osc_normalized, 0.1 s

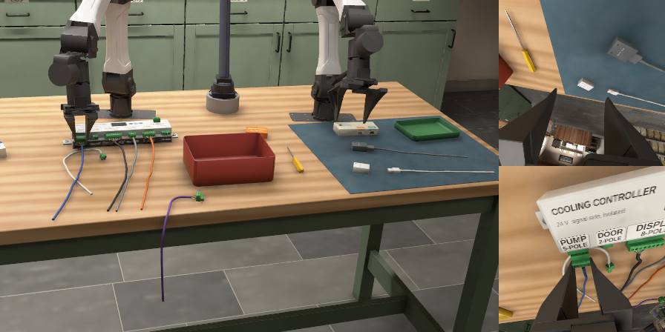R 324 -387 38, 26 6 -96, -19 98 1, 25. L 327 304 107, 51 -6 -86, -3 100 -9, 75. Camera 1971 -198 762, -89 13 -43, 12 99 6

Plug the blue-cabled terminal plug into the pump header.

[-0.007, -0.001, -0.001, -0.002, 0.008, 0.003, 0.61, 0.000, 0.000, 0.000, 0.000, 0.000, 0.000, -1.00]
